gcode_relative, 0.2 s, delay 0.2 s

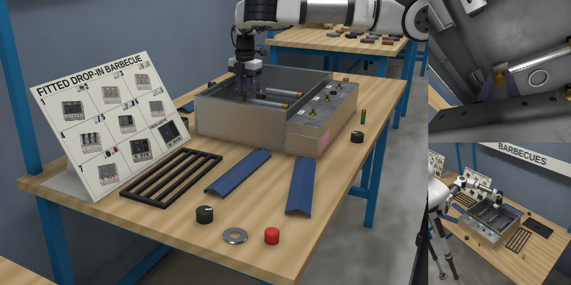R 762 -156 80, 0 0 -100, -99 15 0, 24. Base. Camera 149 1122 543, 46 -79 -42, -87 -49 -2

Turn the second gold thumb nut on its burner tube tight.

G91 G1 X0.0 Y0.0 Z0.0 A-0.2 B-0.1 C-23.7 S0.5
